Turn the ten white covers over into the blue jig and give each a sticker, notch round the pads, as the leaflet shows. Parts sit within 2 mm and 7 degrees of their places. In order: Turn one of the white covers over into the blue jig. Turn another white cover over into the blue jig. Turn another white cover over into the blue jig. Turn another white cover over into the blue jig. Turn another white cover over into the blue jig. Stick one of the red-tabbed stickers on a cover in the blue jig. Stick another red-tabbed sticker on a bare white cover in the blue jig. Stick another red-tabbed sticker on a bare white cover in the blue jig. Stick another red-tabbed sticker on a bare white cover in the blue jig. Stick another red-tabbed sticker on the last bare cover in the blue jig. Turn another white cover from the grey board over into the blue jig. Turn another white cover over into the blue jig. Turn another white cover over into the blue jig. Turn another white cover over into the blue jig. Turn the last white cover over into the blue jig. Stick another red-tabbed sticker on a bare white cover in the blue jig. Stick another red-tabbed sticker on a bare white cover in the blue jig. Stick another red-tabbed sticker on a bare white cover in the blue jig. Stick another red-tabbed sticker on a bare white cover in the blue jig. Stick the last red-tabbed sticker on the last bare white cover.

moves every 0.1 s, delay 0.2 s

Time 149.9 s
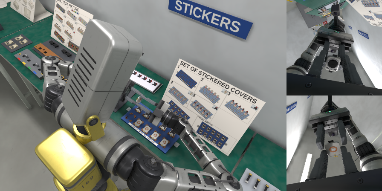C549 R495674397416476548448559438029e570680305 L497679400576500435553442562036e385665443

R504504496496499486500 L492504517513501505478
R502506498496499484500 L494506524516501506500e494482500
R500508499496498482500 L494508529518502506500e498484501
R498510501496497482500 L495510533518502507500e501487502
R496511502495496482500 L496512535517503507500
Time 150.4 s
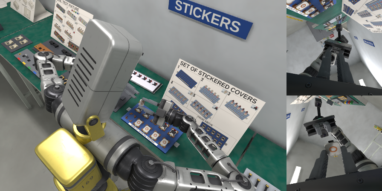C549 R498676395412500548464566434029e574669303 L492681411574521436559434547014e381657442

R495512503495495482500 L497513536517504507500
R495513504496495482500 L497513538517504507500
R494514504495495482500 L497514539517504507500
R493514504495495482500e496464528 L498514540517505507500
R492515505495494483500e493465531 L498515540517506508500
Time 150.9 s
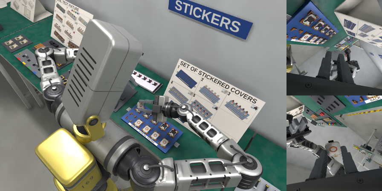C549 R495683396414534539493568427029e577653311 L490688431565551444570432520014e384652444

R492516506495493483500 L498516540517506508500
R492517506494493483500 L499516541516506508500
R491517506494492484500 L499516541516506508500
R491518505494492484500 L499516540516507509500
R492518506494492484500 L499516539515508509500e526494507
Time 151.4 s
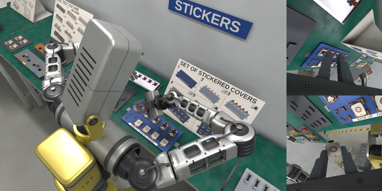C549 R491692399426563524524557421029e572635329 L489697454550575457580441491014e394650449

R492518506494491485500 L499517538515508509500e527493505
R491519506493491485500 L499517537515508510500
R491520505492491485500 L500517535514508510500
R492520505492490486500 L500516533513508510500
R493521505492490487500 L500517529513509511500
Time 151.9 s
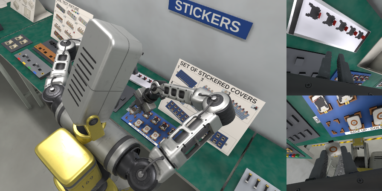C549 R486702402446584503551536422029e559625348 L488706475529592475586463464014e409648452

R494521505492490487500e465502530 L500517526513509511500
R495520504492491488500 L500515520512509510500
R496518503493492490500 L500513515510508509500
R498515501494493492500 L501510508508506508500
R499511500496495494500 L501507504506504506500
